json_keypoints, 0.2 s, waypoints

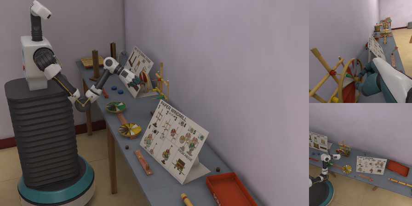R 547 -399 1044, 76 -3 -65, 0 -100 4, 3, tips 16 34 124, 16 58 126, 6 46 63, -11 43 56, -22 42 51. Base. Camera -164 -2173 1917, 36 81 -47, 91 -41 1
{"arm": {"points": [454.9, -396.5, 1121.6, 546.5, -387.9, 1043.6, 546.6, -411.1, 1044.6], "thumb": [15.6, 33.7, 124.1], "index": [16.0, 58.5, 125.5], "middle": [6.4, 45.5, 62.5], "ring": [-10.5, 43.1, 55.9], "little": [-22.1, 41.7, 50.8]}, "base": [0.0, 0.0, 0.000]}

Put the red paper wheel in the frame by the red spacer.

{"arm": {"points": [476.9, -396.5, 1123.6, 570.5, -390.7, 1048.1, 569.7, -410.7, 1048.3], "thumb": [16.6, 42.8, 121.1], "index": [17.0, 49.5, 122.5], "middle": [6.3, 45.5, 62.4], "ring": [-10.8, 43.4, 55.8], "little": [-21.6, 41.5, 51.3]}, "base": [0.0, -0.1, 0.000]}
